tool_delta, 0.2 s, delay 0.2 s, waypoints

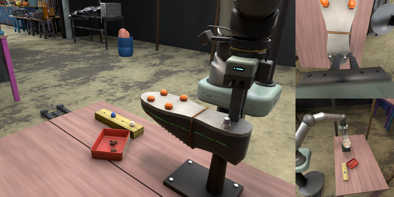R 188 214 426, 0 100 -1, 54 0 84, 27. Base. Camera 430, 1 40 92, 100 -2 0

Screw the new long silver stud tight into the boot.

R500500499500500446500 B500500500
